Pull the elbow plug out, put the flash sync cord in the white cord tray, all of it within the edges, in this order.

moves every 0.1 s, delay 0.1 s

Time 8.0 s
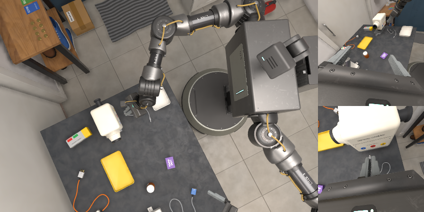C583 R460796277447580474455500589005e504733356 L542755181420543541558543569110e660734174

R527449494e516438493
R528450495501499500500e519441494
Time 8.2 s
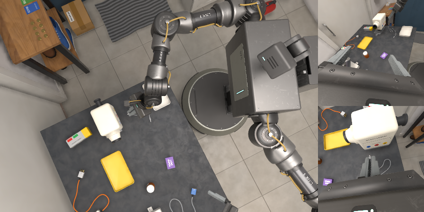C583 R466786276447581473454500589005e506722355 L542755181420543541558543569110e660734174

R528450496501498500500e522444495
R528450496e523450497
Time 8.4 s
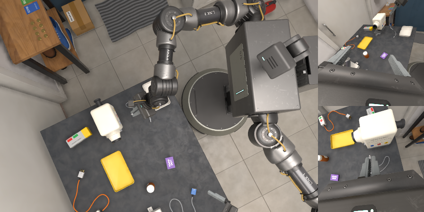C583 R470778275447581473454500589005e510710353 L542755181420543541558543569110e660734174

R527450496500499499500e527451496
R527449495500499499500e528455497
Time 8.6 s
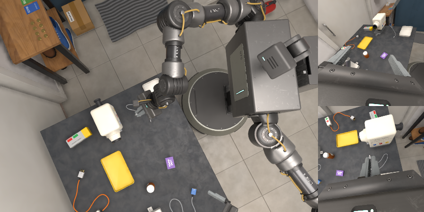C583 R477765274448581472453500588005e514700353 L542755181420543541558543569110e660734174

R526449495e532455498
R523448495e532459499
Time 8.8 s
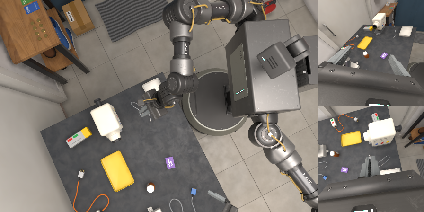C583 R483755273448581472452500588005e520690352 L542755181420543541558543569110e660734174

R518446496500499500500e535460500
R511445498e533466501
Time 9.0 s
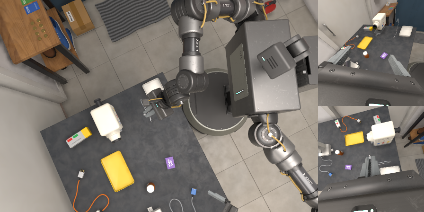C583 R488744272448581472452500588005e527681352 L542755181420543541558543569110e660734174

R505444500e530473499
R502444500e527479496
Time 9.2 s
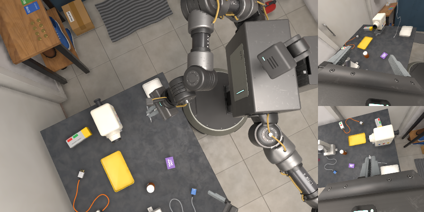C583 R490733271449581472451500587005e534674352 L542755181420543541558543569110e660734174

R501446501e528481494
R504450506e531479499
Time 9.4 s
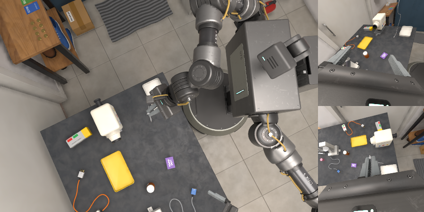C583 R491724271449581471451500587005e539669351 L542755181420543541558543569110e660734174

R508454512e529479505
R510460516e524483508
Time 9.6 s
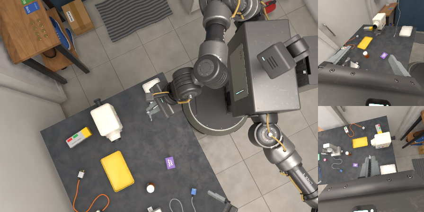C583 R491711272449581471451500587005e546665350 L542755181420543541558543569110e660734174

R510465518
R509475517
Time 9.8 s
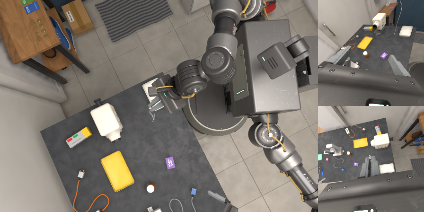C583 R494702275449581471451500587005e551661352 L542755181420543541558543569110e660734174

R509482516
R510492516
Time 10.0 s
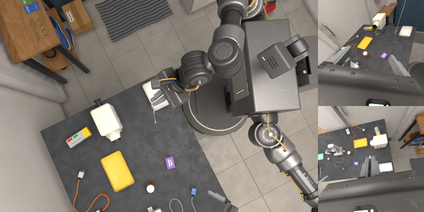C583 R496696279449581471451500587005e554659354 L542755181420543541558543569110e660734174

R510500516
R510508516
